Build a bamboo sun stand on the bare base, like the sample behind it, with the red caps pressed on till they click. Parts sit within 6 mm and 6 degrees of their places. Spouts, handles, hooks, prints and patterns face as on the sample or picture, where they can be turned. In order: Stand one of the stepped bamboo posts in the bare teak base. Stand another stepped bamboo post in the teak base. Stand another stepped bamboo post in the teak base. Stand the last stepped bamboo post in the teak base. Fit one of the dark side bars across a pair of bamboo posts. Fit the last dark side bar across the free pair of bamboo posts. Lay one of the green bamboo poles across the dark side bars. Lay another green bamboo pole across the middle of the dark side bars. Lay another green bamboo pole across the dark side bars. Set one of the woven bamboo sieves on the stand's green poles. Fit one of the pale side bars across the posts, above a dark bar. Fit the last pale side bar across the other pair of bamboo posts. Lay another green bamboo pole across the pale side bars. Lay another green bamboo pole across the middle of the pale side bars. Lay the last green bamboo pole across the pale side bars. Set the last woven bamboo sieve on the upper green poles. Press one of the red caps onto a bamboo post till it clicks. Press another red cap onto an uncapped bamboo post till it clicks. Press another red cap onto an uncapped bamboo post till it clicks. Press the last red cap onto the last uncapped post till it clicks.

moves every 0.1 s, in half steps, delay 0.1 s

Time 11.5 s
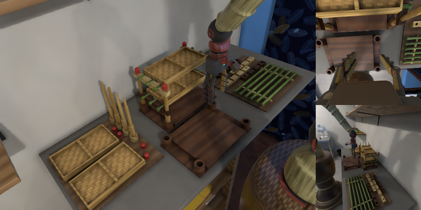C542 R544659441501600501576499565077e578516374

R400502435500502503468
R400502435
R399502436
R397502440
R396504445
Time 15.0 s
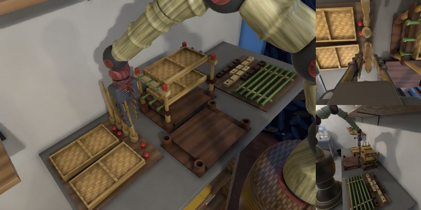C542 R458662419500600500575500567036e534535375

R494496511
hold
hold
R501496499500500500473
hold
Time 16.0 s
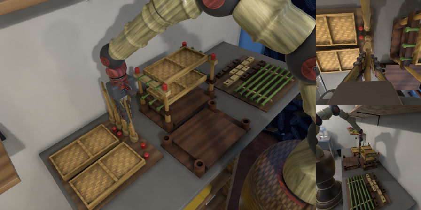C542 R455662422499600500575500567014e532536376

R503478500
R503458500
R507438499
R516430496
R537432490
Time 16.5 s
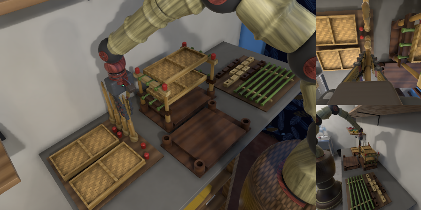C542 R455656422499600500575500567013e534533375

R561442483
R587458476
R604468471
R610480468
R608488469
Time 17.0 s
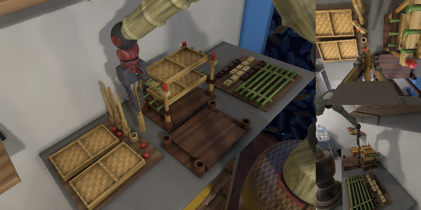C542 R471644417498600501575501567013e549522368

R593504473
R574514480
R546524487
R520524495
R507516499
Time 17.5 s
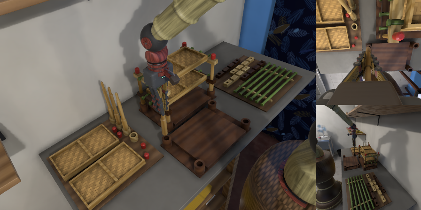C542 R492645411499600501575501567013e562516362

R503506500
hold
hold
hold
hold
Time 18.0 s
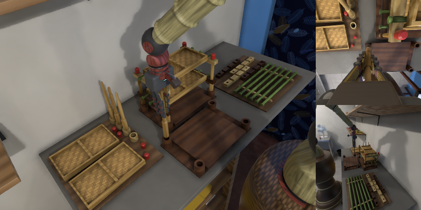C542 R492648411499600500575500567013e562516363

hold
hold
hold
R503508500
R503520500
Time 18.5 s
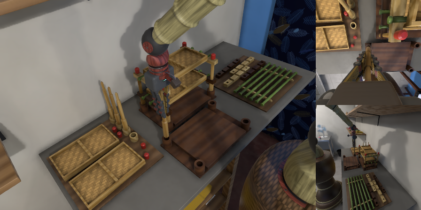C542 R492648411499600500575500567013e561516363

R503528500
R501526501
R501532501
R503542500
R504546499
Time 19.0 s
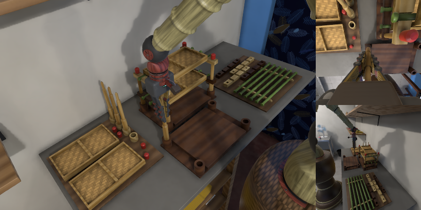C542 R492655412500600500575500567013e558519365

R504542499
R504532499
R506524497
R506514497
R506510497
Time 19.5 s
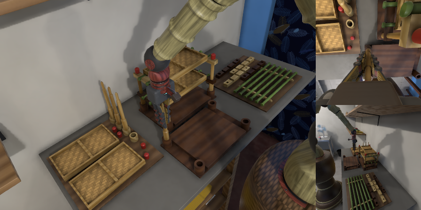C542 R492662412499600501575500567013e555522368

hold
hold
R503498500500500500500
hold
hold
hold
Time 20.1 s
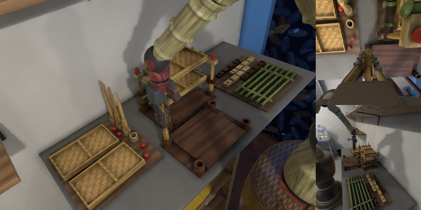C542 R492662412500600501575500567013e555522368

R504496499
hold
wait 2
R503496500
R503496500500500500511
hold
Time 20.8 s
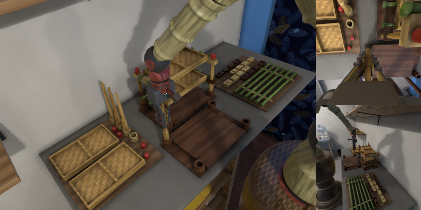C542 R492662412499600501575500567013e555521367

hold
hold
hold
hold
hold
hold
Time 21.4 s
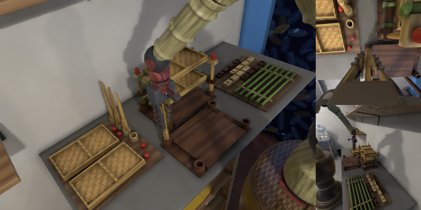C542 R492662412499600501575500567024e555521367

R509498492500500500505
R519502479
R532500464
R541494453
R531486449
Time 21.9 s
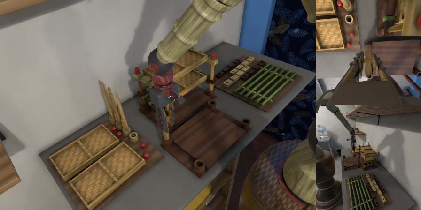C542 R496663407499600501575500567029e557520365

R509484451
R472486458499502501507
R439488467
R416490486
R411494510
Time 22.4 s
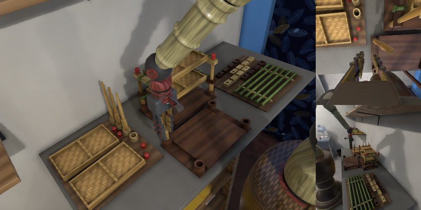C542 R490660396499600501575500566030e558518360

R415498539
R423500564
R428500579
R431502584
R431502579
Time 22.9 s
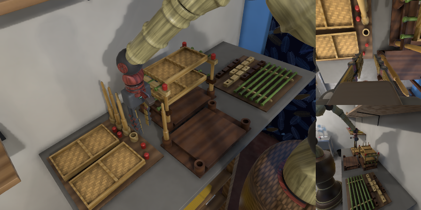C542 R469661409499600500575500566036e544526368

R433502569501498501500
R442500552
R458496534
R477494516
R494496505
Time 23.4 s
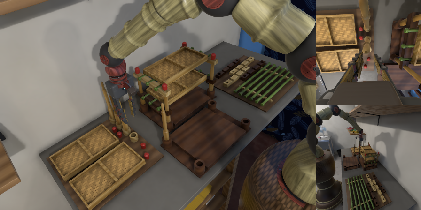C542 R454661423500600500575500567036e532536377

R501496501
hold
hold
hold
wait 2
R494498508
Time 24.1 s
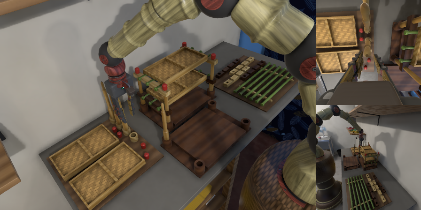C542 R454661424499600500575501567036e532537377

R485498519500500500491
R474500533
R468500539
R474502533
R482500522
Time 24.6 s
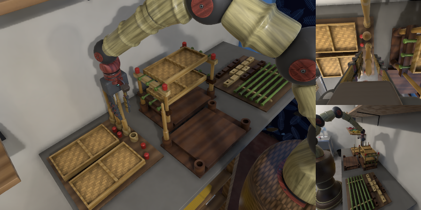C542 R448662430499600500575500567036e528542381

R494496511
hold
hold
R503496500501500501473
hold
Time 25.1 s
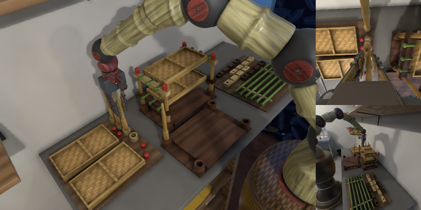C542 R446662432499600500575500567026e526544382

hold
hold
hold
hold
hold
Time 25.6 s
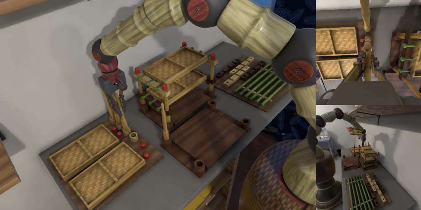C542 R446662432499600501575500567014e526544382

hold
R504486499
R504470499
R504448499
R506434497
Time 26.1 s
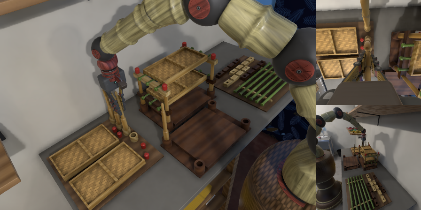C542 R446659432499600501575500567013e527543382

R517432486
R532444470
R552458451
R571470436
R584474426499502499500
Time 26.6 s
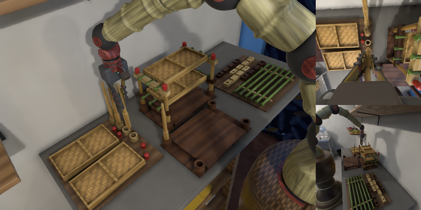C542 R453646425498600501575501567013e535533376

R589478425
R589480425
R588482428
R593484429
R594484431
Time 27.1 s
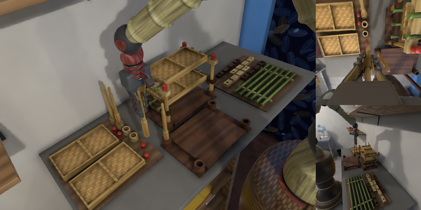C542 R475642407498600501575501566013e552519363

R597486434
R597486436
R599490439
R601490441
R602494442
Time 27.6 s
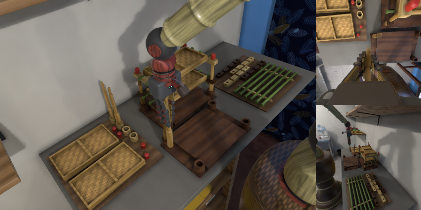C542 R499640390498600501575501566013e573511351

R601500444
R592512452
R575524463
R549532476
R524534488
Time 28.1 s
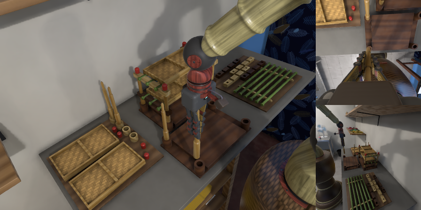C542 R520643378498600501575501566013e592508341

R509526497
hold
hold
hold
R504496499
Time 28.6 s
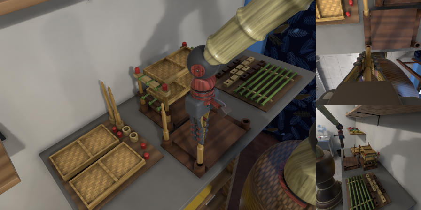C542 R522648378499600501575500566013e591509341

R501498499500498500500
hold
hold
hold
hold
R501508501
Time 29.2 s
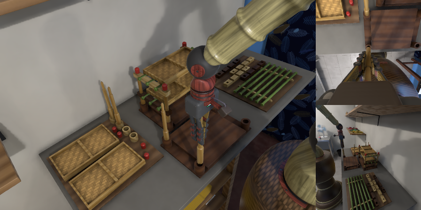C542 R522648377499600501575500567013e591509341

R500520503
R500526503
R501526501
R503532500
R504542499
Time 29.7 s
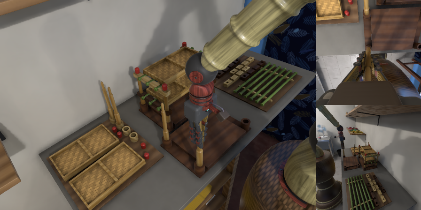C542 R521654378500600500575500567013e587510344

R504546499
R504540499
R504530499
R506524497
R506516497
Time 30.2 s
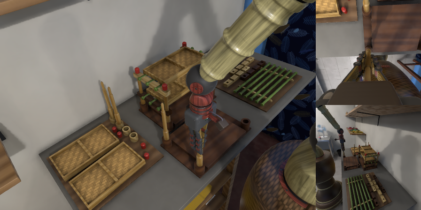C542 R521662378499600501575500567013e580512347

hold
hold
R503496500
hold
hold
hold
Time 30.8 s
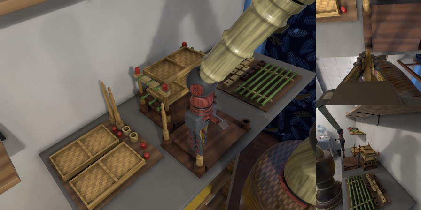C542 R521663378499600501575500567013e580513347

R503498500501500501511
hold
hold
R503498500500500500500
hold
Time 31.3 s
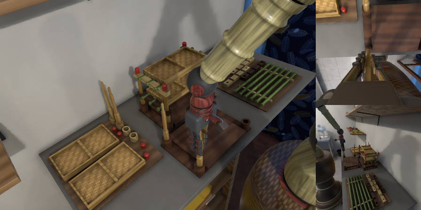C542 R521663378499600501575500567022e580512347

hold
R498496504500500500505
R488498517
R472498532
R456492547
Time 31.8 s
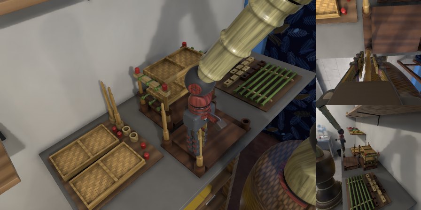C542 R520663380500600501575500567029e578513348

R440486553499500501507
R418484550
R401486541501502501500
R390486532
R390488529
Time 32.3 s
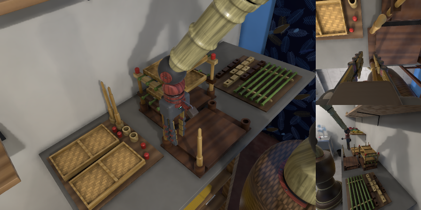C542 R500660392500600500575500566036e566516356

R393492535
R400496548
R408500562
R414500575
R421502583
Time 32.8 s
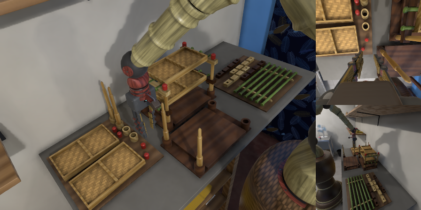C542 R473660404500600500575500566036e548524364

R424502588
R427502588
R427500586
R430500580
R439500566
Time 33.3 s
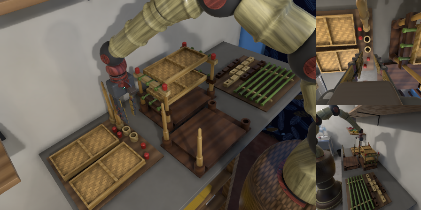C542 R454661425500600500575500566036e533537377

R455498548
R474496528
R491494511
hold
hold
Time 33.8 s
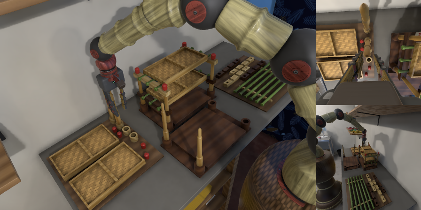C542 R445661434499600501575500566036e525545383

hold
hold
hold
hold
hold
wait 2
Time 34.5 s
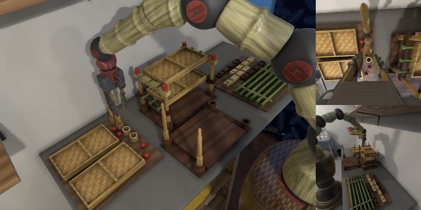C542 R445661434499600501575500566036e526545383

hold
R503494500
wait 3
R495498510
R485500519500498500491
R475502532
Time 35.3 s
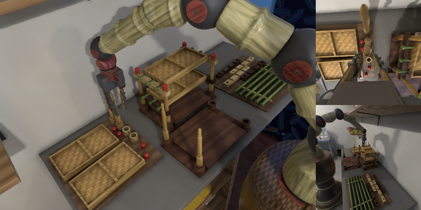C542 R444661435499600501575500566036e525546383

R469504537
R474502533
R482500522
R493496510
hold
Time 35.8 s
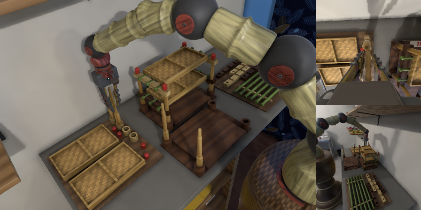C542 R437662442500600500574500567027e520554388

hold
R503496500500500500473
hold
hold
hold
